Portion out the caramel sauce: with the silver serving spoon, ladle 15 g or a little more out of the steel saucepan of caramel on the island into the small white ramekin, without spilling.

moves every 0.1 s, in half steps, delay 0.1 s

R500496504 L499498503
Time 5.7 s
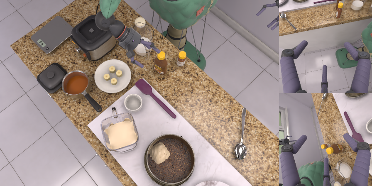C569 R503733378571564471440533427102e494637453 L642756430434562458430468564102e656658514

R508496498500504500500
R522496490500508500493
R548496475501516502500 L502496504
R575498458501526502494 L502496504
R601500444502536504500
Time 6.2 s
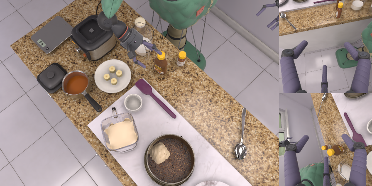C569 R505733376570565469437533430095e495637454 L642756430434562458430468564102e656658514

R615504434504542503494
R623508430504546503500
R625510429504546503495
R627514428503548501500
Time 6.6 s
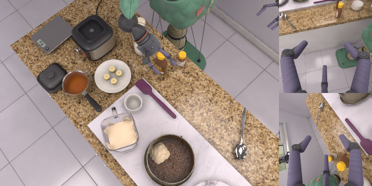C569 R522734366561566457424534444084e499635456 L642756430434562458430468564102e656658514

R625520429503548501495
R622524431500548500500
R619530434500546500500
R609532442500542500494
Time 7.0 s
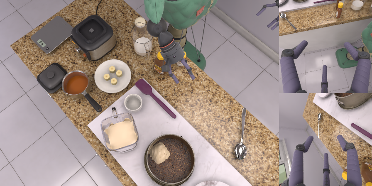C569 R544738352547567443411534468073e503639450 L642756430434562458430468563102e655658514

R598532450502538499500
R587530458502534499500
R584528457502532499494
R592532451502534499500e569604481
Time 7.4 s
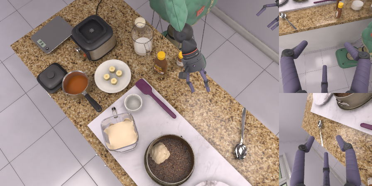C569 R557743344535568436407534485067e509647447 L642756430434562458430468563102e655658514

R603534443499540498495e582608467
R614538437496544497500e596612455
R617538435495546498495e607608445
R615536436495544498500e613604440
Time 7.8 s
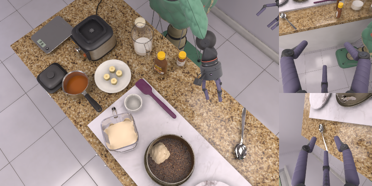C569 R573749335522569431406535504056e521662442 L642756431434562458430468563102e655658514

R612534438495542498495e617606440
R603536443494540497500e616608445
R595538449495538498500
R588540453495536498494
